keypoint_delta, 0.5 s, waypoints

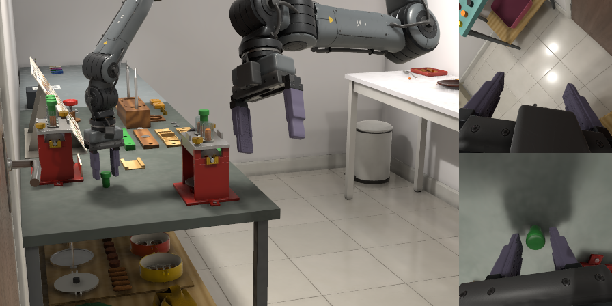R -339 553 1783, 0 100 -1, -85 0 -52, 43. L 62 264 1030, 9 88 -46, -72 38 58, 94. Base. Camera 593, 0 27 96, 100 0 0

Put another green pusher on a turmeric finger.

R504496499463501477537501523 L500500500 B500500500
